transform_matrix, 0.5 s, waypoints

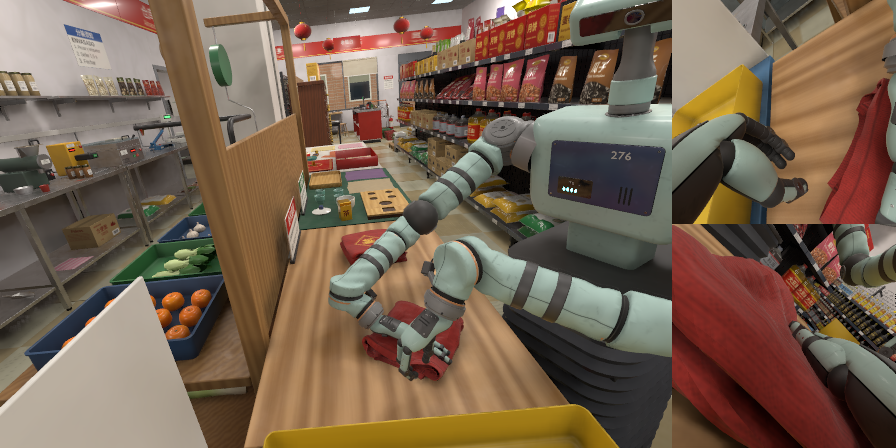R 504 -91 788, -15 28 -95, -45 84 32, 25, tips 47 87 62, 23 121 81, 4 129 85. L 558 -6 881, -12 -7 -99, -99 -6 12, 22, tips 13 -22 104, 17 -56 105, 3 -57 105. Base. Camera 842 330 1333, -39 -84 -37, -89 45 -10
right matrix: -0.883 -0.445 -0.150 0.504 -0.470 0.838 0.278 -0.091 0.001 0.316 -0.949 0.788; gripper: 0.025; thumb: 0.047 0.087 0.062; index: 0.023 0.121 0.081; middle: 0.004 0.129 0.085
left matrix: 0.067 -0.990 -0.121 0.558 -0.996 -0.059 -0.066 -0.006 0.058 0.124 -0.991 0.881; gripper: 0.022; thumb: 0.013 -0.022 0.104; index: 0.017 -0.056 0.105; middle: 0.003 -0.057 0.105
base: 0.000 0.000 0.000

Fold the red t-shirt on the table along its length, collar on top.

right matrix: -0.883 -0.445 -0.149 0.505 -0.469 0.839 0.276 -0.092 0.003 0.314 -0.949 0.784; thumb: 0.046 0.087 0.063; index: 0.022 0.121 0.081; middle: 0.004 0.128 0.086
left matrix: 0.067 -0.990 -0.121 0.559 -0.996 -0.059 -0.065 -0.006 0.058 0.125 -0.991 0.881; thumb: 0.012 -0.022 0.104; index: 0.017 -0.057 0.105; middle: 0.004 -0.057 0.105
